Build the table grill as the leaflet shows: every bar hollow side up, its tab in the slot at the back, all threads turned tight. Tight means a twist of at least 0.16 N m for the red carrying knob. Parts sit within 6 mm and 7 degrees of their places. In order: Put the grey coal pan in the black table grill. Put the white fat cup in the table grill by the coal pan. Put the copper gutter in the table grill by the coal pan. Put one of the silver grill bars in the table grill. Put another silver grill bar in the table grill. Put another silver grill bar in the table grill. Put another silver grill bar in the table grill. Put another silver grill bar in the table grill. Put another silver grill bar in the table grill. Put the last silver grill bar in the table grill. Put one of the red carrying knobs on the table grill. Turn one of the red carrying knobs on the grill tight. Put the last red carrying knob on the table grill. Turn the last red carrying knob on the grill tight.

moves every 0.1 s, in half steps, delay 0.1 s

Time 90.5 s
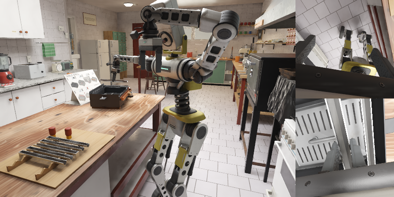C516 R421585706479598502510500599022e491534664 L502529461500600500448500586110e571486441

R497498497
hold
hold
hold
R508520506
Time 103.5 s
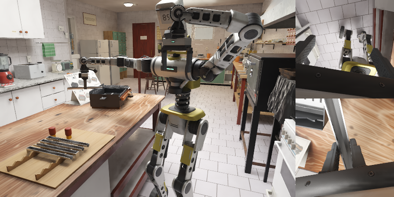C516 R381586642496600499524500403022e458535649 L523528458500600500432500573110e591486453

L500500500 B500500426
B500500430
B500500436
R501498498 B500500443
B500500452
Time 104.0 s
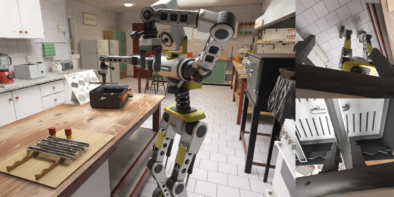C516 R410586684496600500498500400022e485535669 L499528469500600500453500588110e564486445

R499498497 L501500498 B500500463
B500500475
B500500488
R497498497 L503500497
hold
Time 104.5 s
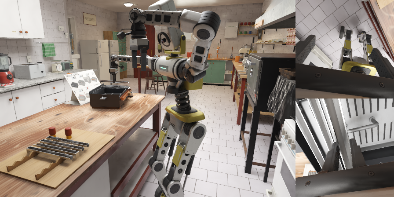C516 R423586697496600500488500401022e494535674 L490528474500600500462500593110e555486445

hold
hold
R500502500
R497520501
R495540502
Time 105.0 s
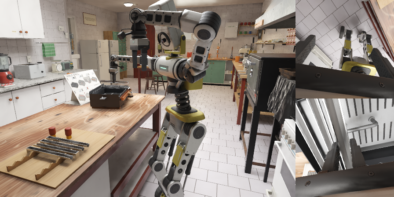C516 R422588697496600501488500401022e493535674 L491528474500600500462500593110e555486444

R490546502
R486542502
R488534501501500503500
R494530499
R498528499
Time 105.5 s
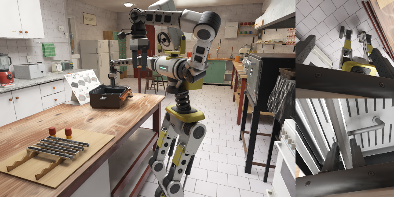C516 R420599697495600501488500401022e490535672 L490528474500600500462500593110e555486444

R500526500
R502516501
hold
hold
R500502500500500500510
R500502500500500500508
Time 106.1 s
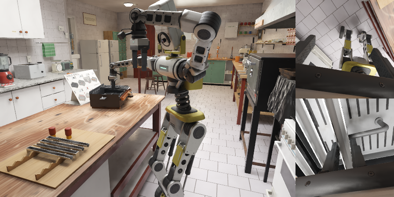C516 R420602697495600501488500401022e489536672 L491528474500600500462500593110e555486444

hold
hold
R500478500
R500444500
R496426480500514500500
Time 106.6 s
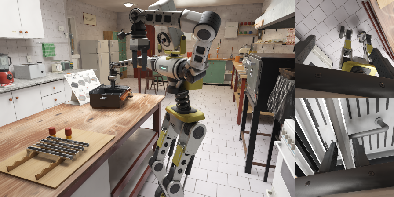C516 R420601697495600501488500401030e490536672 L491528474500600500462500593110e555486444

R486434445499536497500
R478460415499556497500
R473492397499566497500
R474512391499572497500
R474518391497574497500
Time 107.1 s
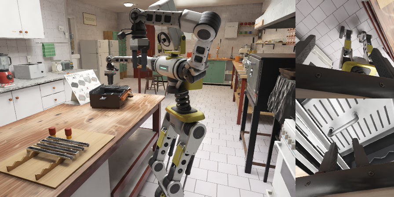C516 R415589678497600502447500415030e488535672 L491528474500600500462500593110e555486444

R472518390497572497500
R472518390496572498500
R476516400498568499500
R480514416498556499500
R487510443498538499500
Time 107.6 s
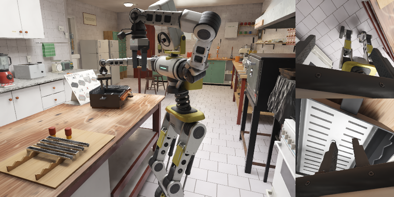C516 R408593649500600501407500464030e477537666 L491528474500600500462500593110e555486444

R494504475497518501500
hold
hold
hold
B500500503
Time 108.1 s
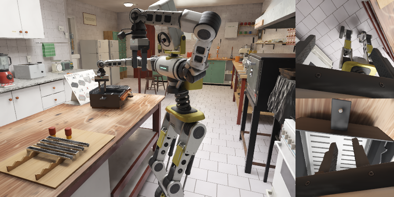C516 R407594644500600500403500476030e476537665 L491528474500600500462500593110e555486444

B500500512
B500500525
R499500497 L501500498 B500500537
B500500548
R499500497 B500500558
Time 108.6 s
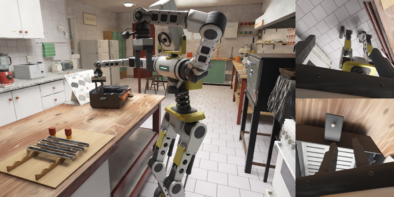C516 R400594631500600500405500468030e465537657 L498528469500600500454500589110e567486446

L503500499 B500500566
R499498497 B500500572
B500500575
R501500498500498500500 B500500576
B500500575
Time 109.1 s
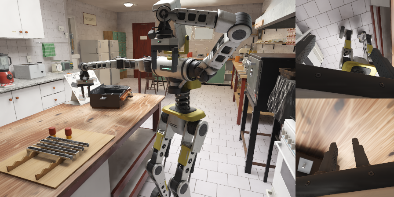C516 R385594589500600500417500444030e441538630 L523528459500600500433500574110e597486454

B500500571
R499500502 B500500565
B500500558
B500500549
B500500537
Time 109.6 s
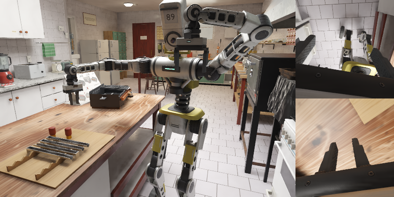C516 R382594551500600500433500426030e428538607 L546528455500600500418500557110e616486466

R501500503500502500500 L498500499 B500500525
B500500512
R498500504 L497500501 B504500509
B513500519
B524501537
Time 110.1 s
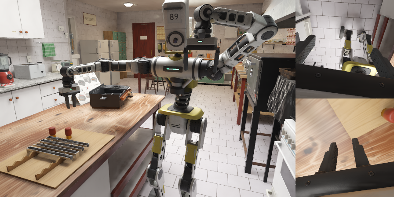C516 R383594535500600500439500421030e422537592 L554528455500600500413500549110e624486472

R502502492 B534502552
L503502495 B540502561
R500500496 B541502564
B539502562
B535502554
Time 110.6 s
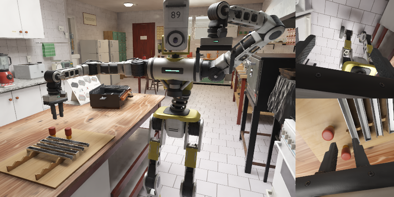C516 R383594482500600500457500410030e409538544 L567528440500600500404500530110e632486471

R501498503 B527501541
B515501525
R499498506 L497498505
R498498508 L497498505
hold
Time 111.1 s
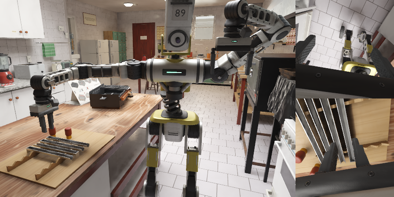C516 R387594457500600500467500406030e407537526 L576528434500600500402500519110e635486472

hold
hold
hold
hold
hold
R495532497
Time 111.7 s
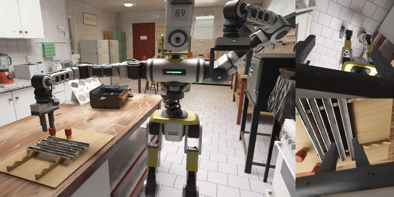C516 R387594457500600500467500406030e407538527 L575528434500600500402500519110e635486472

R491566496
R488584497500502500500
R488584497
R490578498
R492572498
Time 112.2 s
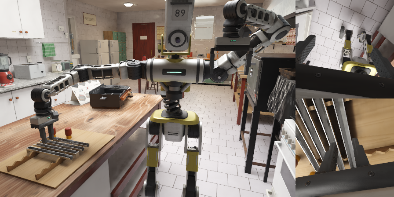C516 R385612456500600500466500406030e408542522 L575528434500600500402500519110e635486472

R496564500
R497554503
R497530503
R498510499500500500470
hold
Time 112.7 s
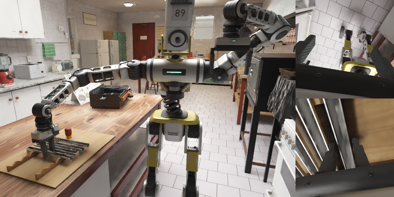C516 R383626457500600500466500406030e408545519 L575528434500600500402500519110e635486472

hold
hold
R500494500
R500466500
R497432503500498500500
R488406516500488500500
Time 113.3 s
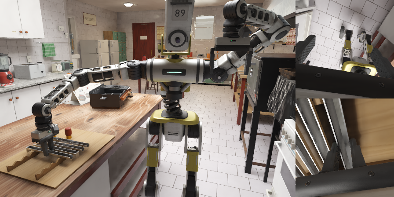C516 R383621457500600500466500406022e408543521 L575528434500600500402500519110e635486472

R477398536500476500500
R460412558501462503500
R447434577501448503500
R439450589500440500500
R435460593500436500500
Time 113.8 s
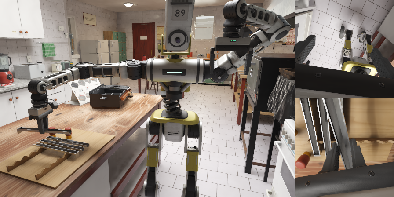C516 R373599471499600500500500400022e408536536 L575528434500600500402500519110e635486472

R435466593501434503500
R435468593500434504500
R435466593498434504500
R436466590499436502500e505498527
R447472577499446502500
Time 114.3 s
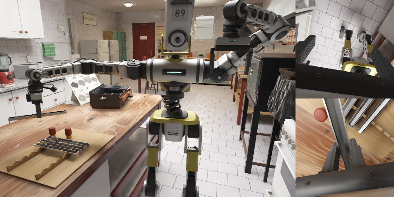C516 R355589496497600498558500418022e410533547 L575528434500600500402500519110e635486472

R461478557499458502500
R479488532499476502500
hold
hold
hold
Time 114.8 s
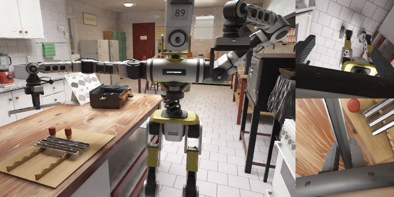C516 R348586507497600497576500435022e410533548 L575528434500600500402500519110e635486472

R500498500 B500500499
B498500492
B496500479
R499500502500500500500 B494500464
R498500504 B492500450
R500498504 L498500499 B490501440
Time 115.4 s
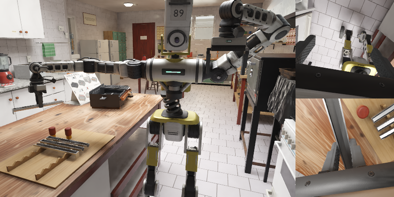C516 R347586523497600497571500430022e413533563 L568528433500600500404500527110e630486465

B488501432
R501498503 B488501428
L499500502 B488501428
B489501432
R501498498 B490500438
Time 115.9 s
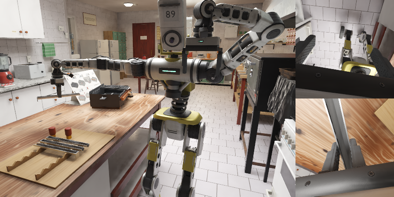C516 R355586580496600498550500414022e429533600 L544528435500600500414500551110e612486449

B491500447
L501500498 B493500459
R499498497 B495500473
R500498496 L503500497 B498500488
R499498493 B500500492
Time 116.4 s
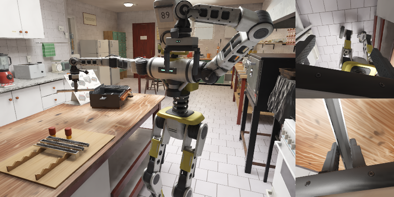C516 R366586611496600498536500407022e440533617 L531528439500600500423500564110e602486443

B501500482
R499500502 B500500465
R501500507 B500500451
L499500502 B500500441
R502498501 B500500433
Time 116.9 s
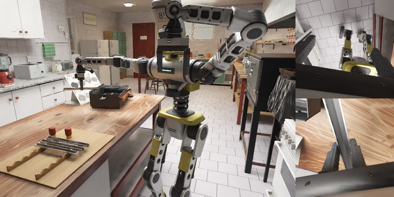C516 R376586632496600499525500403022e453533631 L519528441500600500431500572110e587486436

B499500429
L499500502 B500500428
B500500432
R500498500 B500500438
L501500498 B500500447
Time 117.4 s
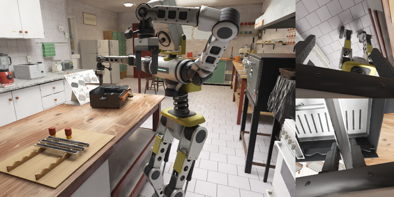C516 R406586672496600500499500400022e480533652 L494529451500600500452500588110e559486428

R500498500 B500500459
B500500474
R497498497 L501500498 B500500489
R497498497 L503500497
hold
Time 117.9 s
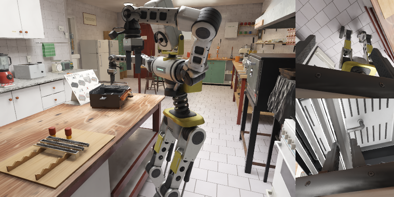C516 R421586686496600500488500401022e489533657 L485528457500600500462500593110e550486427

hold
R500500500
hold
hold
R499520497
R498542495501500503500
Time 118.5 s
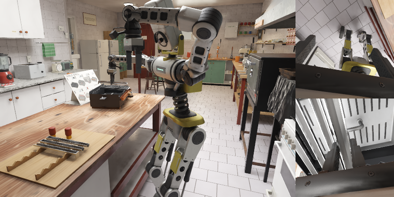C516 R421587686496600500488500401022e489533657 L485528456500600500462500592110e550486427

R493548497
R488542501
R488536501
R493532501
R498528499
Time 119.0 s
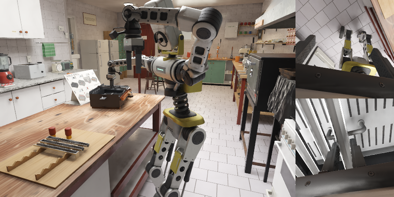C516 R418598685495600501488500401022e487534656 L485528457500600500462500592110e550486427

R500526500
R500514500
hold
R500500500
hold
R500502500500500500510
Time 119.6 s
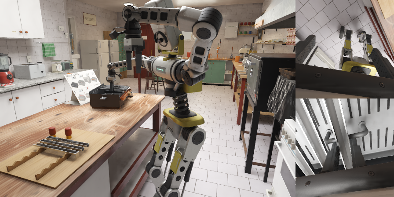C516 R418602685495600501488500401022e486534656 L485528456500600500462500592110e550486427

R500502500500500500508
hold
hold
R502492501
R500460500
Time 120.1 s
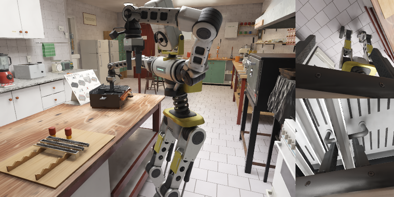C516 R418603685495600501488500401030e486534655 L485528456500600500462500592110e550486427

R500428491501504498500
R500428453498522490500
R499450411495542482500
R496482379492556479500
R496508366490562478500
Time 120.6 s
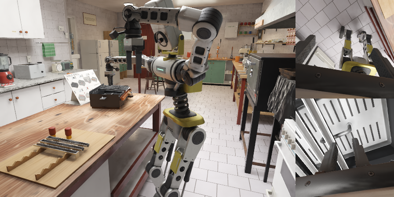C516 R418588669505600498462500407030e486533656 L485528456500600500462500592110e550486427

R497520360487564476500
R496522357481564478500
R494522356481564480500
R492520360480562482500
R493516378480554486500
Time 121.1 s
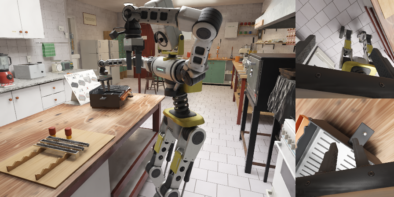C516 R417593631516596477417501444030e479536653 L485528456500600500462500592110e550486427

R494512404482544492500
R497508446488526497500
R499504479
hold
hold
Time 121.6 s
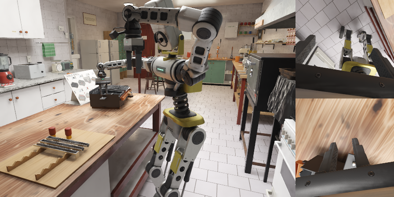C516 R416595618514593465407500462030e479536652 L485528456500600500462500592110e550486427

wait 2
B500500503
B500500511
B500500522
L501500498 B500500534
R499500497 B500500545
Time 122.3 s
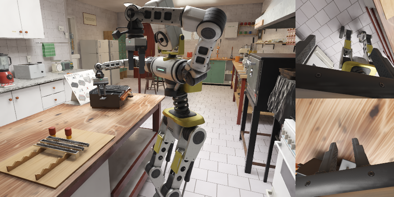C516 R411595610516593466410500457030e472536648 L491528453500600500456500590110e557486428

B500500555
B500500563
L503500499 B500500569
B500500574
R501500498 B500500577
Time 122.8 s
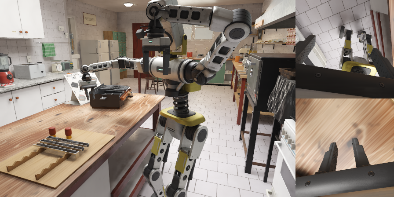C516 R398595576524593471423500436030e447536627 L513528443500600500436500577110e584486434

B500500577
B500500576
B500500574
B500500570
B500500563
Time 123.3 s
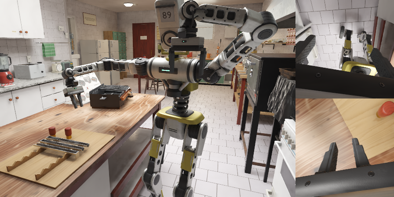C516 R394595537530593478442500419030e429536603 L539528438500600500418500558110e607486446

B500500555
B500500546
R499500502 L497500501 B500500536
B500500524
B500500512
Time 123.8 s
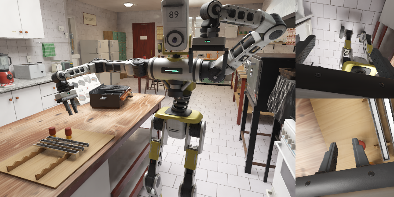C516 R396595510534593484457500410030e419536579 L557528439500600500409500542110e624486460

R498500504 L498500499 B505500504
B517500505
B533500510
B546501514
B552501515
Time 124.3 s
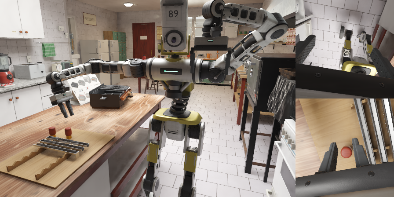C516 R392595494534593485461500408030e412536562 L555528428500600500408500539110e622486453

B551501515
B544500514
B531500510
R501498503500500500500 B515500505
hold
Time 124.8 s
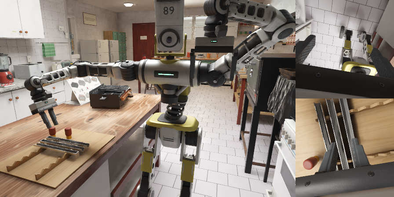C516 R386596469535593487465500406030e404536539 L552529409500600500406500535110e618486438

hold
hold
hold
hold
R500500500
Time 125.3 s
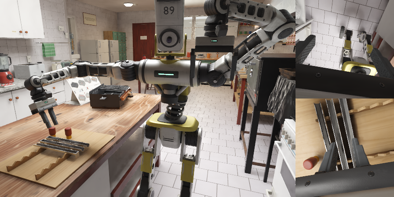C516 R386595469535593487465500406030e404536538 L552528410500600500406500535110e618486438

hold
hold
R500530496
R502562492
R501578487500498500500
R501580487
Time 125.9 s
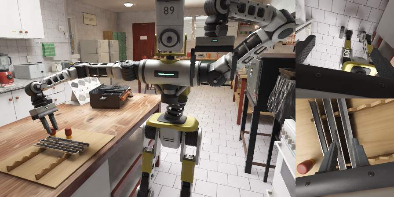C516 R387606468535593487465500406030e403538535 L552528410500600500406500535110e618486438

R501578489
R501572494
R501564498
R500552500
R500530500
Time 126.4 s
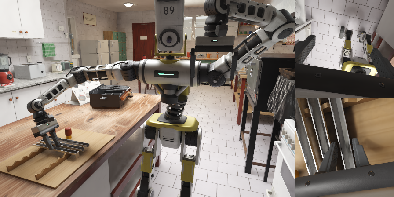C516 R387624466535593487466500406030e402544529 L552528410500600500406500535110e618486438

R500510500500500500470
hold
hold
hold
R500492500
R500462500
